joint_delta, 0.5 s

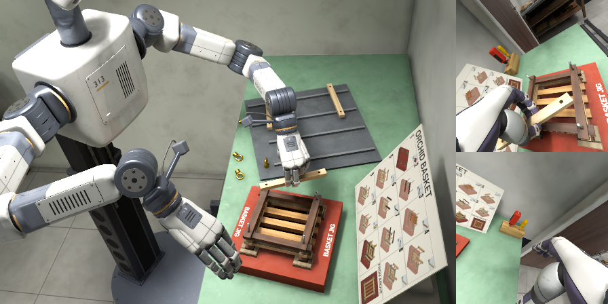R joints 106 61 -93 102 -105 72 -136, 599 -301 429, 0 0 -100, 100 0 0, 96, tips 15 -12 123, 21 106 124, 4 106 125, -13 107 122, -28 104 102. L joints 45 38 -50 99 59 -65 -4, 564 119 188, 0 0 -100, -65 76 1, 14, tips 15 -33 124, 23 -62 125, 6 -62 125, -10 -42 56, -22 -42 51. Torso joints 840. Base. Camera 968 -679 1198, -43 57 -70, 86 49 -12

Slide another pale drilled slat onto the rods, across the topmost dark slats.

R500500500501500500501500 L594299435296610473231486t502478492i499510497m500508496r500500500l500500500 B500500500
